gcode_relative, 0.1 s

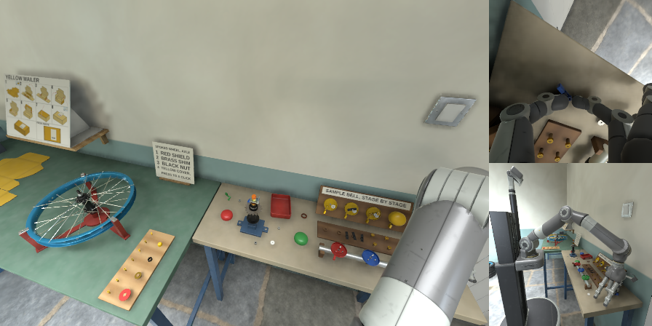R 554 -426 8, -8 -3 -100, -92 -38 9, 4, tips 0 -15 158, 30 125 157, 0 12 160, -30 125 157. Base. Camera 24 175 734, 76 17 -62, 22 -98 0

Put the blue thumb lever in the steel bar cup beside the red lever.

G91 G1 X0.0 Y0.0 Z0.0 A0.0 B0.0 C0.0 S0.0
M100 (thumb) 0.0 1.3 0.0
M100 (middle) 0.0 -1.3 0.0
